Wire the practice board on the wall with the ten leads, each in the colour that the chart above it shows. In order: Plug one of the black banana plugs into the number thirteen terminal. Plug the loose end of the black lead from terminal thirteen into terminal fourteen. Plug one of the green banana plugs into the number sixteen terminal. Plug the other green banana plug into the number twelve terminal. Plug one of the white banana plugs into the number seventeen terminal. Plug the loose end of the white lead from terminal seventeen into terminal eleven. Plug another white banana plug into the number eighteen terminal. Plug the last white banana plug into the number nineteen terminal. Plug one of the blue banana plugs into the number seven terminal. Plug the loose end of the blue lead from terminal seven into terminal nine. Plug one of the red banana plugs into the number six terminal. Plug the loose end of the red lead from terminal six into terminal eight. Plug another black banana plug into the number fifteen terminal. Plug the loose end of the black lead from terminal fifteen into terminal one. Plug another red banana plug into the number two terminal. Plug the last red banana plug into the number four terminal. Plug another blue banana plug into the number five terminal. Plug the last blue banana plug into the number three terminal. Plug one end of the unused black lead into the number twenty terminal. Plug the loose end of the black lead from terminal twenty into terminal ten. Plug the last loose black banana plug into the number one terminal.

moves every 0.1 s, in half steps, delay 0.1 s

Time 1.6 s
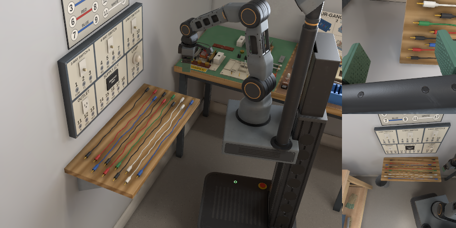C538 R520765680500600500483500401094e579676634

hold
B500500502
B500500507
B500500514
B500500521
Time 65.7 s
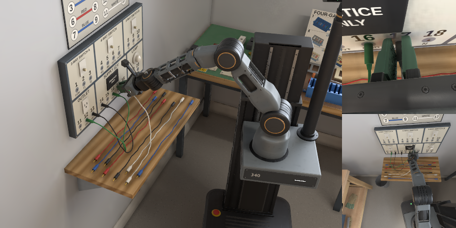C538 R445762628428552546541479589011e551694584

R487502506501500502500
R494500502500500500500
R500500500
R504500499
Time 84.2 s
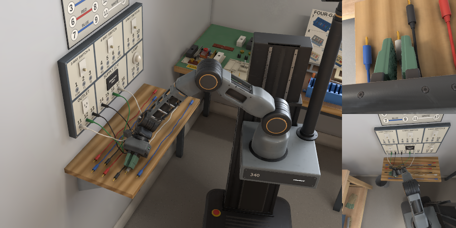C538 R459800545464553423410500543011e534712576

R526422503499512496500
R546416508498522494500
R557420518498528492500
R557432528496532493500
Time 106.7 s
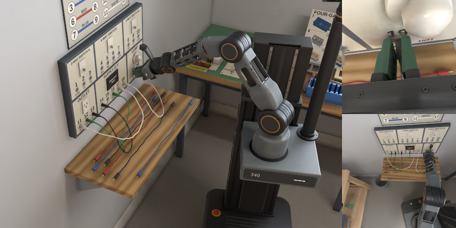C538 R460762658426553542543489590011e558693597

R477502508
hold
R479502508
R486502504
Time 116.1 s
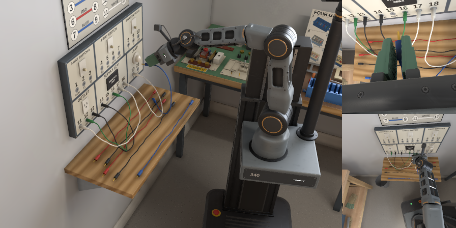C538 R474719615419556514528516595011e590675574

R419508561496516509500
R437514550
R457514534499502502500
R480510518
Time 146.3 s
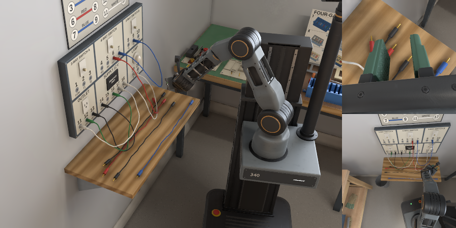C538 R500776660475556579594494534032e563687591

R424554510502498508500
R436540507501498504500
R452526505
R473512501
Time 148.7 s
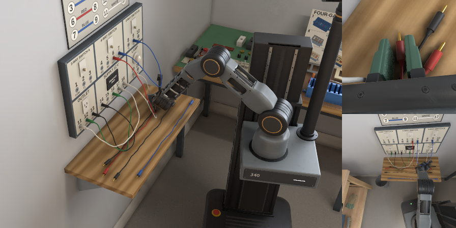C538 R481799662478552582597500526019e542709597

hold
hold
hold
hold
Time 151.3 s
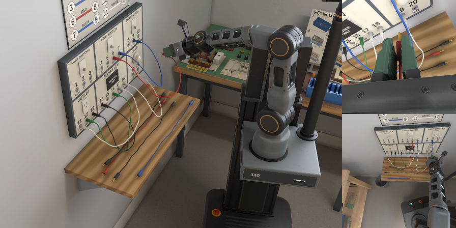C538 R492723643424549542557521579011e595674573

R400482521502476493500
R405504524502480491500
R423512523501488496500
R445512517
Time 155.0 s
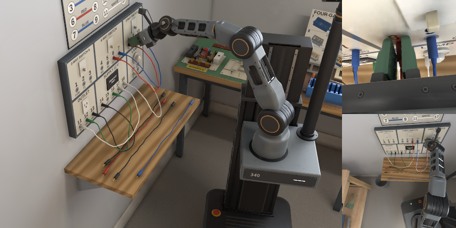C538 R457720652418552526538515591011e567686592

hold
hold
R504500499499500498510
R503500497499500498507
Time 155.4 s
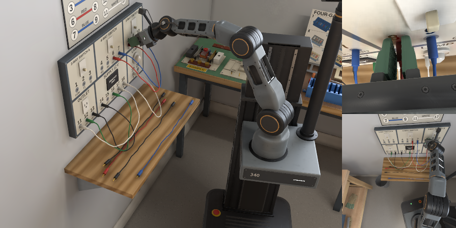C538 R457720652418552525538515591011e567685592

hold
hold
R506498498
R526490489
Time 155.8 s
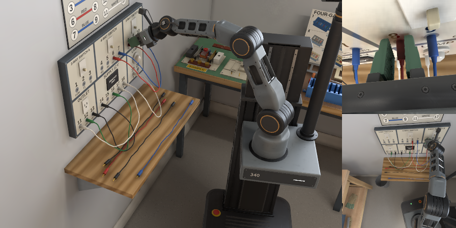C538 R457720652419552525538515591018e567685592

R550480476500500500506
R567474457502496499500
R573476441503492497512
R565482425503484495500
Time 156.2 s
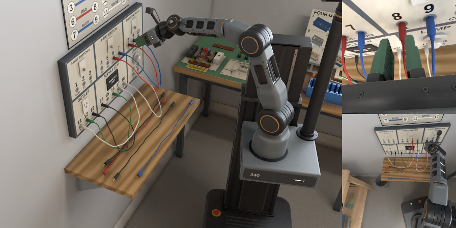C538 R466716646418552525537514592023e576680586

R550490410503478495500
R537496401505474495500
R532500394505470495500
R527502393505468497500
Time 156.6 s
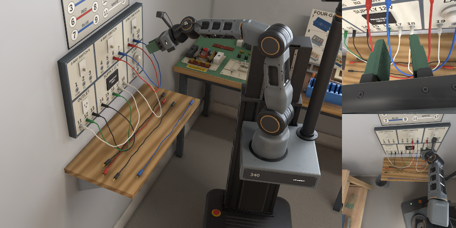C538 R478713628417554515524510597030e590675576

R523502392505466497500
R513506393505464497500
R502512398503464497500
R488518402503464497500
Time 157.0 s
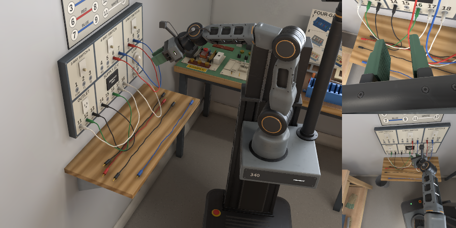C538 R483714607417556499503506600030e600674570

R475522407503464497500
R462528413501464498500
R453530417501464498500
R448532417501464498500
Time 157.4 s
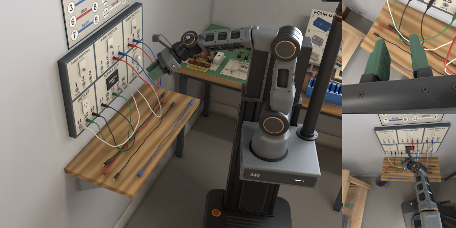C538 R478719585422558477474503597030e596674571

R445534418502464499500
R442534416501464502500
R442534416501466502500
R442534416501466504500
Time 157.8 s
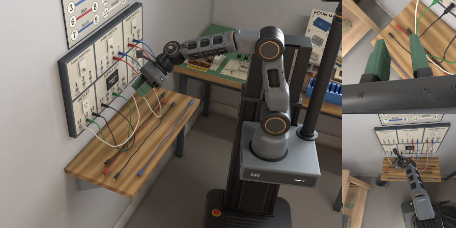C538 R466726567431559458449502586030e581676572

R442536416502466506500
R443542420500468508500
R445550426500470508500
R449566441499474504500
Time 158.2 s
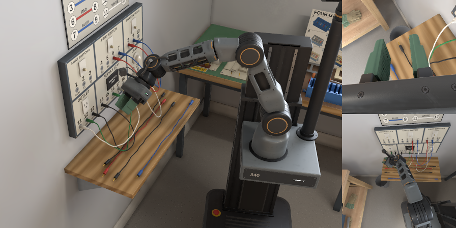C538 R454734549441558443430498571030e564683571

R455582456498478501500
R465592476496480499500
R475598492496484499500
R481602505498488499500
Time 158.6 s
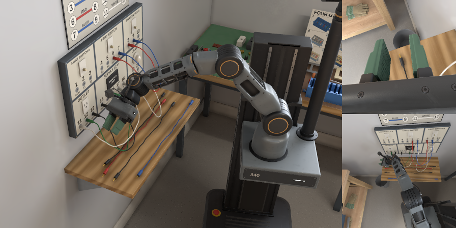C538 R444751539452556433418498557030e548695570

R483602513496490499500
R482598526496492501500
R485592535496494501500
R488582549496498501500
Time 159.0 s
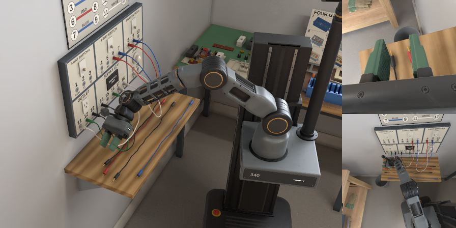C538 R440773542458555428414500550030e536708573

R489570559497500503500
R492550554
R496536538
R497520521
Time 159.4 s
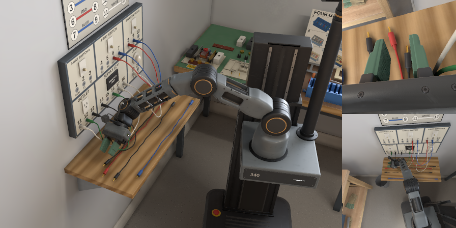C538 R437789553458553426413500549030e531720579

hold
hold
hold
R498518494500512500489
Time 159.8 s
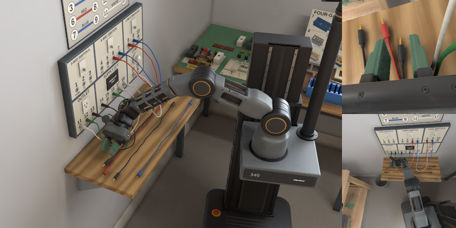C538 R437791556458553426413500549030e530722580

R499536490500522500500
R500538492500518500500
R499530498
R501522502
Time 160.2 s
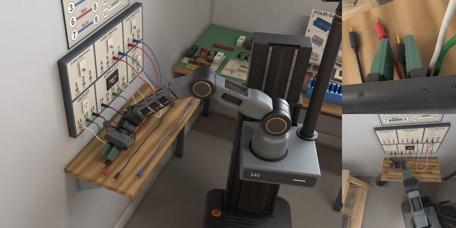C538 R437798554450553432419500559019e530721579

R500514500
hold
R500508500
R500508500501500498481
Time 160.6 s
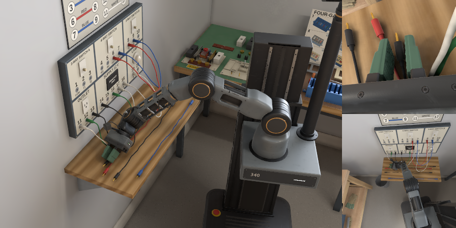C538 R437799554450552431419500559019e529723579

hold
hold
hold
hold
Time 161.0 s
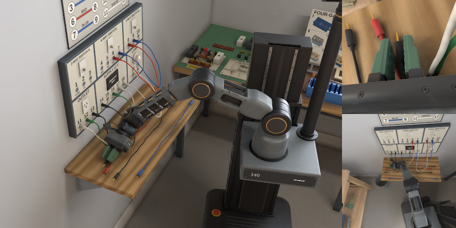C538 R437800554450553431419501559012e529723579

hold
hold
hold
R499482502
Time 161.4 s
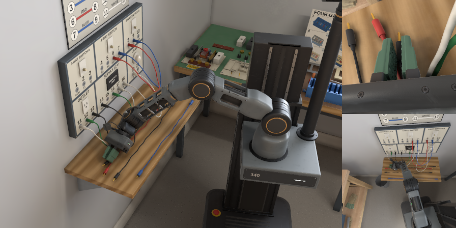C538 R437800554450553431419501559011e529723579

R502456499
R520440490505508495500
R543444482507516486500
R556456477509522481500
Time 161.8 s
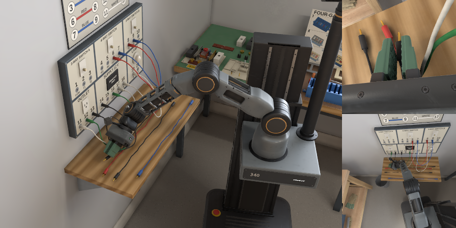C538 R440790553449556435422502563011e533715578

R562468477511524478500
R567472480511526480500
R571472485512528482500
R573472493513530486500
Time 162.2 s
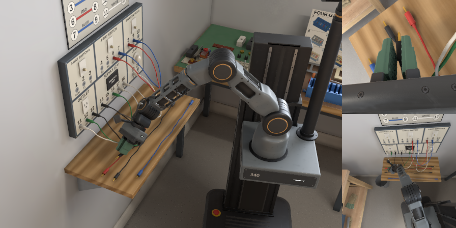C538 R454783549446568450436507577011e545698572

R573472503513532488500
R567472517512532492500
R557470528510532497500
R546470541509534502500
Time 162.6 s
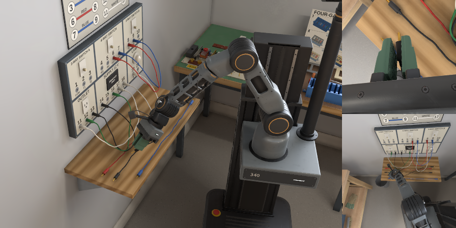C538 R469777551441575470457503590011e561685568

R536470548509536504500
R527470553508534506500
R521472554506534509500
R517472555505534509500
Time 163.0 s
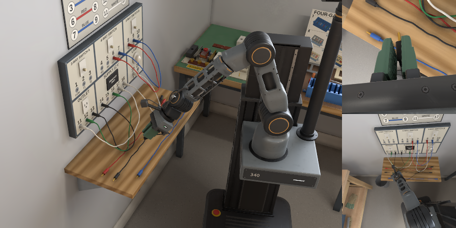C538 R477769561433574490482497598011e574679568

R515472554505534509500
R511474557505534511500
R509474558504534514500
R502474555504532515500
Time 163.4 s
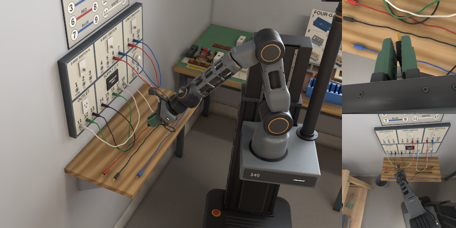C538 R480764572428569508505494600011e581676569

R494476555504532515500
R484480556504532515500
R471484555504530515500
R451490550504524514500
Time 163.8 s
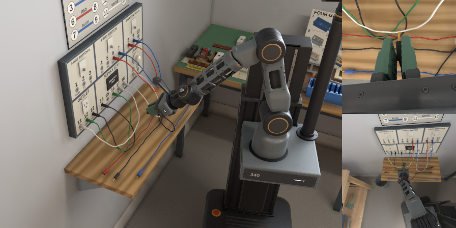C538 R478758586425558530533494594011e583676569

R430498548503516510500
R415504546
R408508543501502502500
R408512541
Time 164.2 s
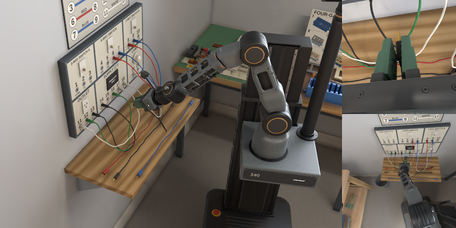C538 R462758597425554539542494590011e570680571

R411512539
R427510530
R449508520
R473504509
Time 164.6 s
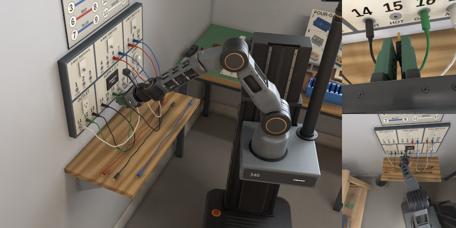C538 R445761605425554539543494590011e555689575

hold
hold
hold
R492500502500498500500
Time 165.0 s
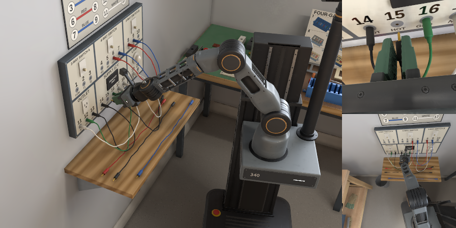C538 R443761605425553539543494590011e553691576

R485500506500496500500
R485500506
R489500505
R489498505
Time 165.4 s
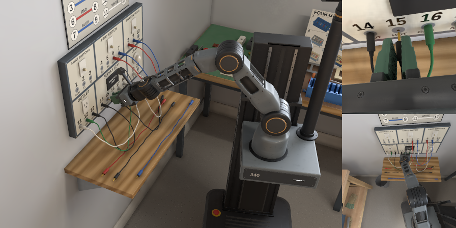C538 R441761606424554537541494591011e551692576

R487498506501500502500
hold
R494500502
hold
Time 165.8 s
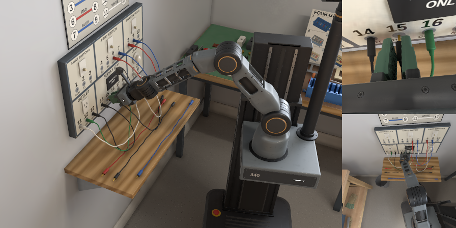C538 R439761607424553537541494591011e550693577

R496500501
hold
R494500502
R489500505
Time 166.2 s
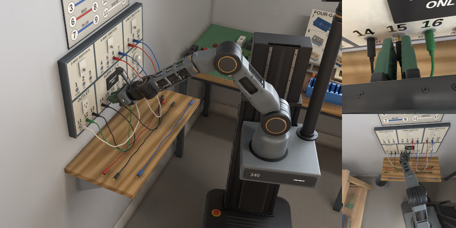C538 R439761607424553538541494591011e550693577

R482502509501500502500
R478502510
R478502510501500504500
R474500511
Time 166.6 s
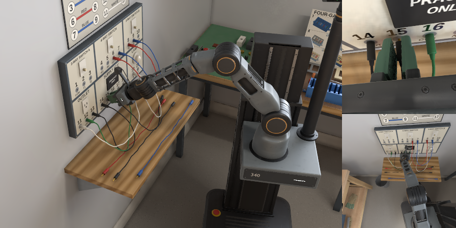C538 R438761608424553537541495591011e549695577

R472500512
R472500512
R474500511
hold
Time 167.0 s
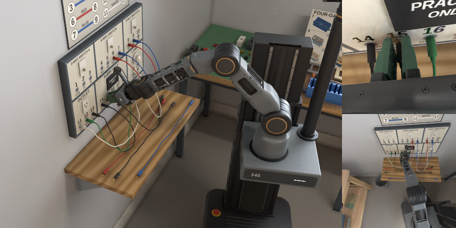C538 R437761608424553537541495591011e548695577

hold
R485500506
R492498502501500502500
R498498501
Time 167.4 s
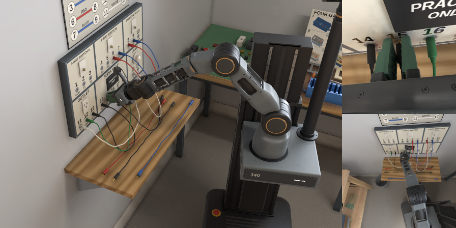C538 R437761608424553537541495591011e548695578

R502498499500500500500
R502496499
hold
hold
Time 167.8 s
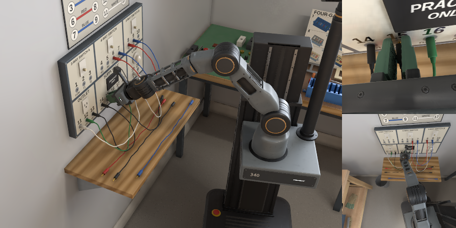C538 R437761608424554537541495591011e548695577

R502498499
R500500500500500500510
R500500500500500500508
hold
hold
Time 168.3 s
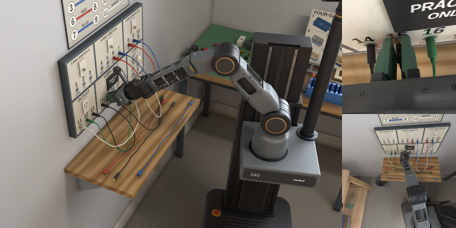C538 R437761608424554537541495591011e548695577

hold
hold
R502502499
R515512494
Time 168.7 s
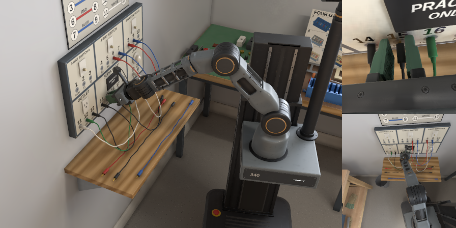C538 R437761608424553537541495591019e548695577

R528522490
R534526489
R532526489
R519518493
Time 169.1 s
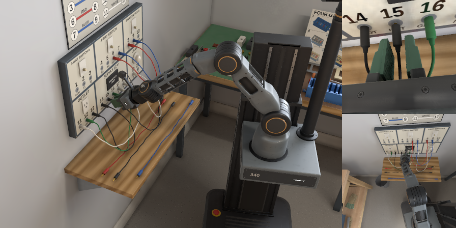C538 R442766606424553537541495591019e550693577

R505506497
hold
R502500499500500500481
hold
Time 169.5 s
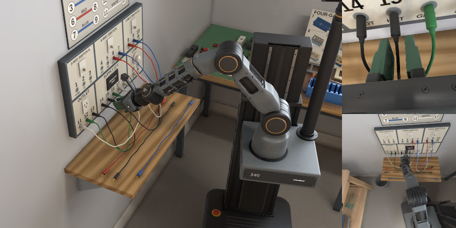C538 R444768605424553537541495591019e551693576

hold
hold
hold
hold
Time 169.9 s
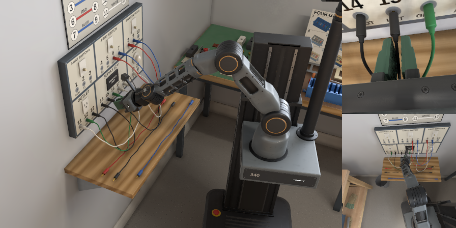C538 R444767605424553537541495591006e551693576

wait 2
R499500502
R486502508
R475504513
R467504515
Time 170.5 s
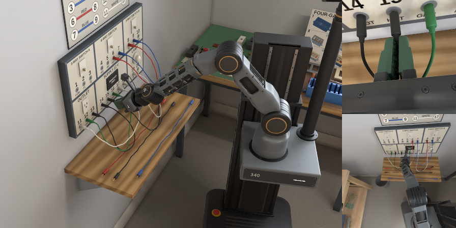C538 R444768605424553537541495591005e550693576

R469506515
R469506515
R467506515
hold
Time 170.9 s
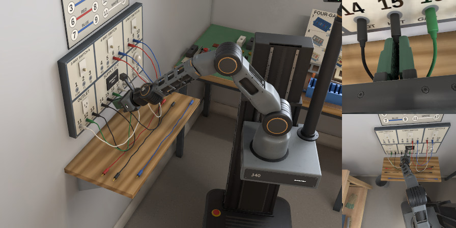C538 R443768606424553537541495591006e549694577

R471506514
R473506514
R478504512
R486504508
